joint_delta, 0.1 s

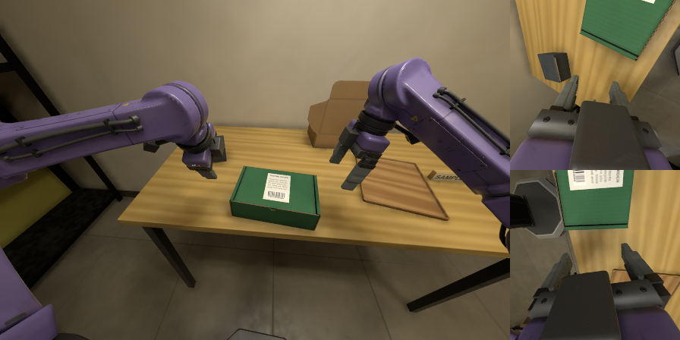R joints 104 39 108 86 -17 -142 14, 507 -160 171, -1 17 -99, 100 10 0, 94. L joints 143 51 70 118 -47 -102 10, 476 182 179, 50 5 -87, -86 -9 -50, 60. Torso joints 494. Base. Head 9 40. Camera 134 13 460, 76 12 -64, 15 -99 0

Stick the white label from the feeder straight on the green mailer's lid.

done
